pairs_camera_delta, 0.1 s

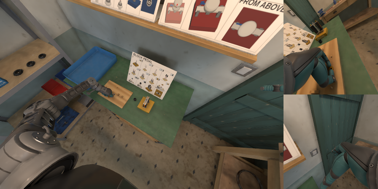R 415 -17 268, 0 -15 99, 100 1 0, 96, tips 15 -12 123, 21 106 124, 4 106 125, -13 107 122. L -314 20 920, 0 43 90, -98 -17 8, 4, tips 18 -32 106, 18 -59 108, 6 -44 69, -10 -40 60. Base. Head 31 64. Camera 845, 0 -44 -90

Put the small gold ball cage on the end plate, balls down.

R: position x=+0 y=+0 z=+0 | L: position x=+4 y=-8 z=-19 rotation rx=+0.0 ry=+0.1 rz=+0.2 grip=-4 thumb thumb_x=+0 thumb_y=-3 thumb_z=-2 index index_x=+1 index_y=+4 index_z=-2 middle middle_x=+0 middle_y=+0 middle_z=-3 ring ring_x=+0 ring_y=-1 ring_z=-2
